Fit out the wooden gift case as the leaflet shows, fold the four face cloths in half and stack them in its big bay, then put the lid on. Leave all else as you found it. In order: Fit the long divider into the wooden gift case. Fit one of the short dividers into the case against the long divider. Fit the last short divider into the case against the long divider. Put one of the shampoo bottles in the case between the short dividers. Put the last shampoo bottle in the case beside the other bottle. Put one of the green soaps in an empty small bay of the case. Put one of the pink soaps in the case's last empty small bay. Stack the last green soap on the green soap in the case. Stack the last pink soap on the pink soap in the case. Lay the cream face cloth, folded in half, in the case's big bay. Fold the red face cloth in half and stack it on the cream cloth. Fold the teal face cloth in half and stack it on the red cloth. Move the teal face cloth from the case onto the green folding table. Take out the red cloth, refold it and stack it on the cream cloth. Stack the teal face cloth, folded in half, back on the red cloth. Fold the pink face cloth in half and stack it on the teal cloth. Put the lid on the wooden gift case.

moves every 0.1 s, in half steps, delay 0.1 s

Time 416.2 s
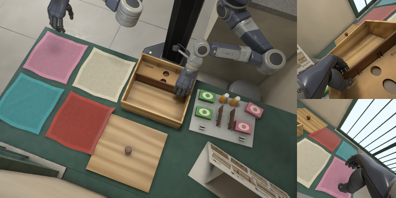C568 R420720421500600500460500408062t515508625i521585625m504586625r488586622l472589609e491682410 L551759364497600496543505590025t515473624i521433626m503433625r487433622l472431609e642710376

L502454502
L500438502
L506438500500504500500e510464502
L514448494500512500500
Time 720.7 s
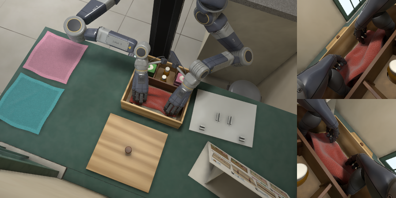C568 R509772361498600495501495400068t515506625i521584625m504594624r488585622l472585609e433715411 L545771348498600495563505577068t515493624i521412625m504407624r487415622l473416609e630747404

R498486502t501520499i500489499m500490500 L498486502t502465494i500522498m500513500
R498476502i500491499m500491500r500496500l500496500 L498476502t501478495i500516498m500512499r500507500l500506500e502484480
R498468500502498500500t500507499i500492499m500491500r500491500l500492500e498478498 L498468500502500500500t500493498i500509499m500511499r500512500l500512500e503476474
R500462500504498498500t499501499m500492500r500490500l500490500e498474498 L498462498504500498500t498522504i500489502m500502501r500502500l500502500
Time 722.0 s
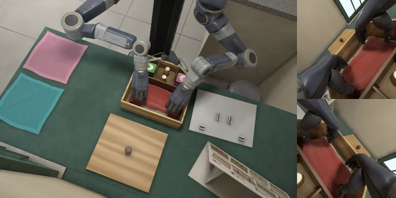C568 R508761360499600498502498400064t515507624i521586625m504587625r488587622l473589609e432709410 L545761347499600499563502577065t515493625i521414625m504413626r487413622l472411609e630739395

R500468504500502500500i500499500m500500501r500498500l500499500 L498468504t501493500i500504500m500502499r500501500l500501500
R500454504t500506500i500497500m500499500 L498456504t500498500i500501500m500501500
R500448504t500501500i500498500m500498500l500498500 L497448506t500493500i500504500m500503500l500502500
R497446508t500504500i500498500e496472500 L495444508498500498500t500502500i500499500m500501500r500501500
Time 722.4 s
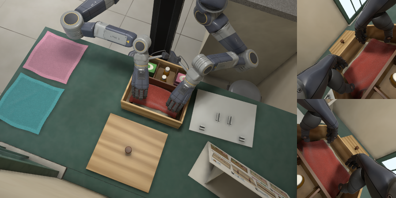C568 R508754360499600498501498400060t515510624i521584625m504586625r488585622l473588609e432705410 L545754347499600499563502577059t515489625i521416625m504415625r487414622l472412609e629735391

R493448513t500499500i500501500 L493446511
R490448517t500499500 L490450517
R488452519i500501500 L488454521
R488462519e491478509 L488460519e494470477
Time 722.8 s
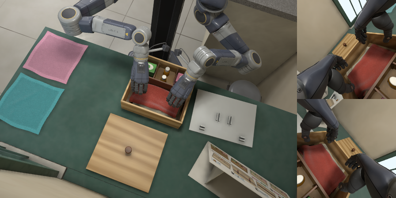C568 R507743362500600498501498400060t515510624i521585625m504585625r488585622l473587609e430700411 L543743350500600498563502577060t515491625i521416625m504416625r487415622l473413609e628728385

R490472515e491480507 L491470513e494474481
R495484508 L495484510e495486489
hold
L500498502
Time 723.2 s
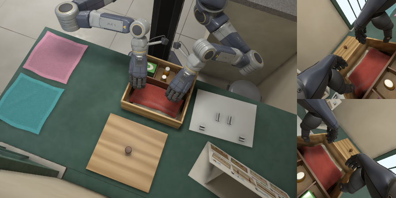C568 R505738365499600498501498400060t515510624i521585625m504585625r488585622l473587609e429697413 L542738352500600498563502577060t515491625i521416625m504416625r487415622l473413609e627724383

hold
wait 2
E493499
E474497
E444495
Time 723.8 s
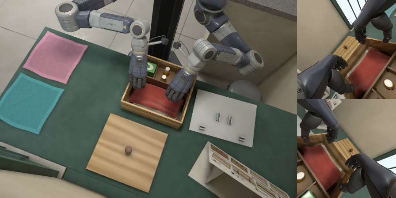C568 R505738365499600498501498400060t515510624i521585625m504585625r488585622l473587609e429697412 L542738352500600498563502577060t515491625i521416625m504416625r487415622l473413609e627724383

E412491
E383488
E362486
E350485
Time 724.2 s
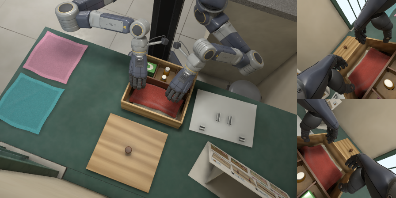C568 R505738365499600498501498400060t515510624i521585625m504585625r488585622l473587609e429697412 L542738352500600498563502577060t515491625i521416625m504416625r487415622l473413609e627724383

E349485
E359486
E379488
E408491
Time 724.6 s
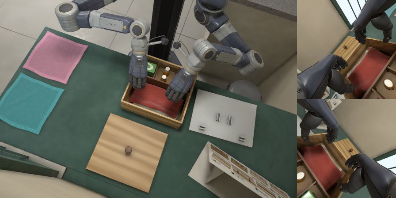C568 R505738365499600498501498400060t515510624i521585625m504585625r488585622l473587609e429697412 L542738352500600498563502577060t515491625i521416625m504416625r487415622l473413609e627724383

E443495
hold
hold
hold
